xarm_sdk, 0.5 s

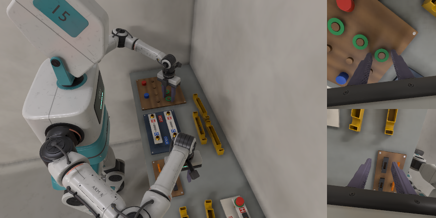R 428 -217 108, 0 0 -100, -99 -12 0, 53. L 444 358 21, 0 0 -100, 75 -66 0, 50. Base. Camera 325 -643 991, 6 68 -73, 99 -10 -2
right.set_servo_cartesian([427.5, -217.4, 108.2, 179.9, 0.0, -83.3])
right.set_gripper_position(353)
left.set_servo_cartesian([443.9, 357.8, 21.2, -179.9, 0.0, 48.7])
left.set_gripper_position(334)
base.move(0.0, 0.0, 0.0)

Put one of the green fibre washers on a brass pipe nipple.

right.set_servo_cartesian([427.6, -217.4, 108.1, 179.9, 0.1, -83.3])
left.set_servo_cartesian([443.8, 357.6, 19.5, -180.0, -0.1, 48.7])
left.set_gripper_position(68)
